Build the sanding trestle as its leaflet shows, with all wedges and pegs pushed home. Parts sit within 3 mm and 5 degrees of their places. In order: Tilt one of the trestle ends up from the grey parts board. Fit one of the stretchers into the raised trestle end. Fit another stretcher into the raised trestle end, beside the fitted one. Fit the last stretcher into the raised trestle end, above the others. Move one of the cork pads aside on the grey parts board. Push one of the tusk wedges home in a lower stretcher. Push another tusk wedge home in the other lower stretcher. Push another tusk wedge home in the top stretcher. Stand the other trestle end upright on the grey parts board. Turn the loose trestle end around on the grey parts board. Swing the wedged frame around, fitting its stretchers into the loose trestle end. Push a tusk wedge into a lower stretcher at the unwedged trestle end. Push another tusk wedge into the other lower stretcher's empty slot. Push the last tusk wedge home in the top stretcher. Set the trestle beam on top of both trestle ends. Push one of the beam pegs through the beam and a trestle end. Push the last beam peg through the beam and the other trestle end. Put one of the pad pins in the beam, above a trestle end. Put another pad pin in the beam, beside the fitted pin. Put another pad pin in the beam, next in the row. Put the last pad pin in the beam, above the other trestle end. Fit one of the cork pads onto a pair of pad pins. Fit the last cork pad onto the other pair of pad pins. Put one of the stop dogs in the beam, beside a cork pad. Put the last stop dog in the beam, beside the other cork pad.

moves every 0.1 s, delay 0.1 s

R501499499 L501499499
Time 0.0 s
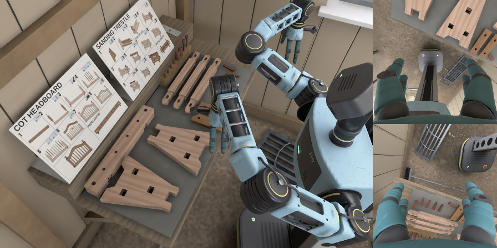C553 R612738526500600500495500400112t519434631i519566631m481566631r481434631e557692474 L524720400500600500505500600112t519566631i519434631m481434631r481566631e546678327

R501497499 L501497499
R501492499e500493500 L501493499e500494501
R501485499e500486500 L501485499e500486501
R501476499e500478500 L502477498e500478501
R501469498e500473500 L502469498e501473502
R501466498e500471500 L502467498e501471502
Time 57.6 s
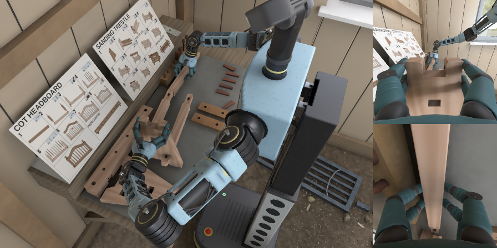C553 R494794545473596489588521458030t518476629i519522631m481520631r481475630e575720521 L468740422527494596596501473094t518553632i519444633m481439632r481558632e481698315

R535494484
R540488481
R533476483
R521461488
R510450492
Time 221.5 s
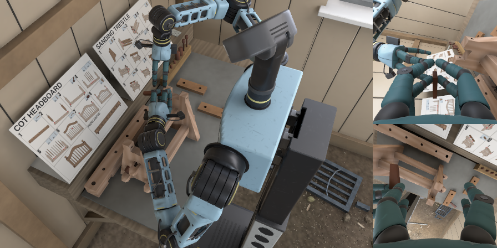C553 R478712467492600496501504600112t519436631i519563631m481564631r481436631e551672506 L474710438513510599521597488000t519508631i519492631m481490628r481511628e487740320

R554543533496490497500 L466461463493506477500
R555545529496490496500 L476477449493505476500
R555545527496490496500 L486493438493504476500
R555545527495490496500 L494506430494504476500
R555545528495490496500 L500516427494504477500
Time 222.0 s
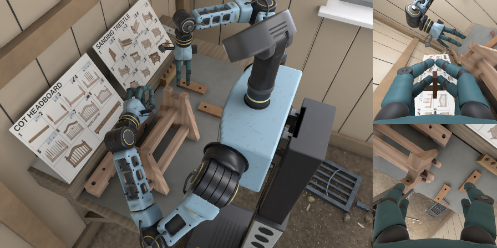C553 R498729481496599490488510599112t519436631i519563631m481564631r481436631e576678507 L463699421524513596549584476000t519508631i519492631m481490628r481511628e482735312

R555546528496490496500 L503521426494504477500e540498451
R555547528497490496500 L505524426494504477500e544497455
R553548528498489497500 L505528428494504477500e545496462
R552549527500489498500 L503534433494505476500e543495469
R550551526503488499500 L501541442495505475500e537495477
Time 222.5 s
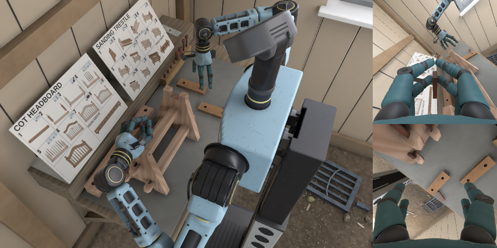C553 R517746491502599484476516596112t519436631i519563631m481564631r481436631e591679503 L463706396531512594569566469000t519508631i519492631m481490628r481511628e495734297

R548553526506488501500 L498549453497505474500
R546556525508487502500 L496557465498505473500
R544557524510487503500 L494564476499505473500
R540558522510488504500e511499494 L492570484499506473500
R534559518509490504500e502503499 L491573490499505473500
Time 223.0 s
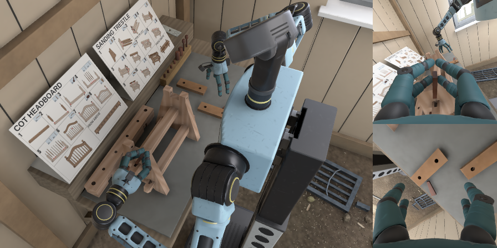C553 R537769502503600492459508591112t519436631i519563631m481564631r481436631e602677497 L462727377541501591586534461000t519508631i519492631m481490628r481511628e507734293

R524550512507492503500 L491574494499505474500
R514533506 L492574497500505474500
L497565505500504479500
R503505500 L505550515499503486500
L510532520
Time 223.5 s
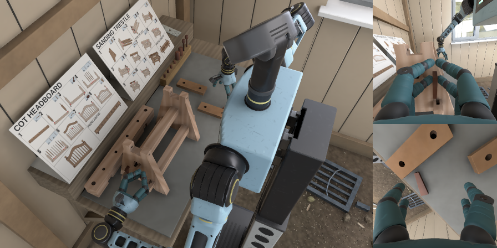C553 R544785507500600500451501587112t519436631i519563631m481564631r481436631e601679498 L459754376545485588589505456000t519508631i519492631m481490628r481511628e502740302

L510517516499500497500
L506508509499500499500
hold
hold
hold
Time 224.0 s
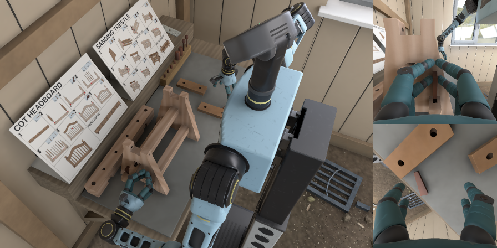C553 R545785507500600500451500587112t519436631i519563631m481564631r481436631e601679498 L461760381545484588589500455000t519508631i519492631m481490628r481511628e502741305

hold
hold
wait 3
R501512498500501500500 L502502500
R502525498500503500500 L502504500
R502535498 L502506500
